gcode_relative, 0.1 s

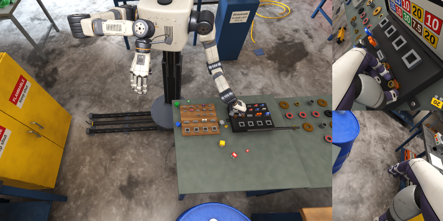R 521 19 1380, 0 0 -100, 100 0 0, 96, tips 15 -12 123, 21 106 124, 4 106 125, -13 107 122, -28 104 102. L 356 525 959, 0 0 -100, 18 -98 0, 10, tips 16 -29 125, 15 -65 125, 6 -44 74, -10 -40 66, -21 -39 60. Base. Camera 1008 240 2019, -48 -14 -86, -22 98 -4

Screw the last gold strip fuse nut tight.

T2 G91 G1 X-0.8 Y-0.3 Z-0.6 A0.1 B0.0 C-0.5 S3.5
T2 M100 (thumb) 0.0 -2.0 0.0
T2 M100 (index) -0.1 2.1 0.0
